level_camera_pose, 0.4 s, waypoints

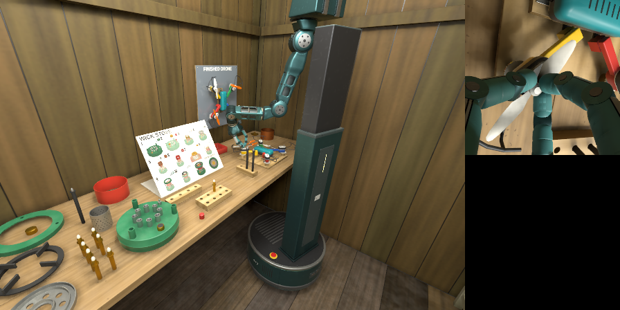R 76 472 1247, 49 87 3, 50 -25 -83, 7, tips 0 -15 152, 5 3 151, -12 7 152. Base. Camera 1352, 0 40 92, 100 -1 0
R519618562549587503550475417007t500500500i500500500m500500500 B500500500

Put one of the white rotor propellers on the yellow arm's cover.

R519620562549587504549476417000t500504499i498498499m507496497
